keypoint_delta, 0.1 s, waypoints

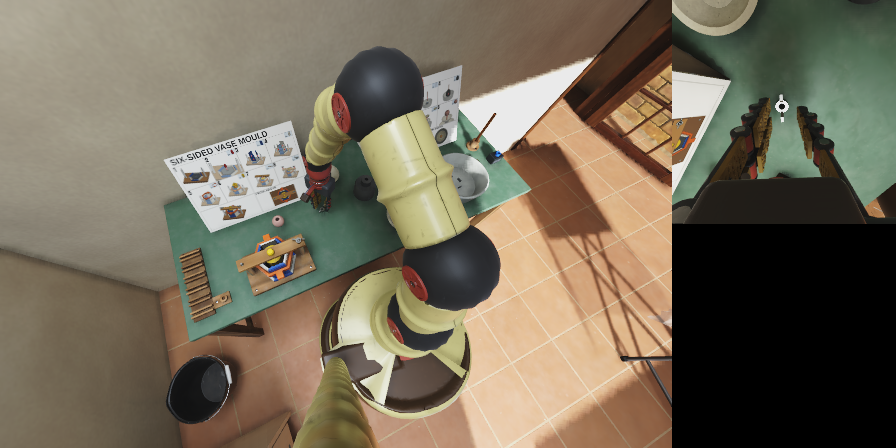R -51 850 470, 0 100 0, 86 1 -51, 32. Camera 904, 0 91 42, 100 0 0

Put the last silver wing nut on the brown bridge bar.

R500520500496500503503500497
